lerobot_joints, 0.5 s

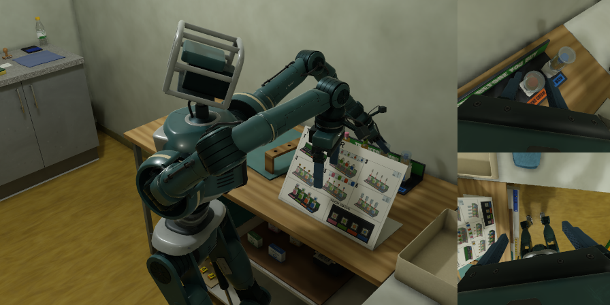R joints 134 18 -102 84 -49 97 -116, 414 -49 446, 0 0 -100, 0 -100 0, 110. L joints -40 126 -33 79 -108 -16 -108, 429 694 136, 60 25 -76, 38 -92 0, 49. Torso joints 442. Base. Camera 691 -1011 1073, -43 75 -50, 88 48 -4
{"right_j1.pos": 134.1, "right_j2.pos": 18.3, "right_j3.pos": -102.5, "right_j4.pos": 84.0, "right_j5.pos": -49.0, "right_j6.pos": 97.3, "right_j7.pos": -116.3, "right_grip.pos": 100, "left_j1.pos": -39.9, "left_j2.pos": 125.5, "left_j3.pos": -33.3, "left_j4.pos": 79.5, "left_j5.pos": -107.8, "left_j6.pos": -16.1, "left_j7.pos": -107.8, "left_grip.pos": 44, "t1.pos": 441.6, "forward.pos": 0.0, "left.pos": 0.0, "turn_left.pos": 0.0}

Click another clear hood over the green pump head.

{"right_j1.pos": 134.2, "right_j2.pos": 18.3, "right_j3.pos": -102.4, "right_j4.pos": 84.0, "right_j5.pos": -48.9, "right_j6.pos": 97.4, "right_j7.pos": -116.3, "right_grip.pos": 100, "left_j1.pos": -26.8, "left_j2.pos": 131.5, "left_j3.pos": -46.9, "left_j4.pos": 88.2, "left_j5.pos": -106.0, "left_j6.pos": -16.7, "left_j7.pos": -106.2, "left_grip.pos": 49, "t1.pos": 440.8, "forward.pos": 0.2, "left.pos": -0.2, "turn_left.pos": 0.0}
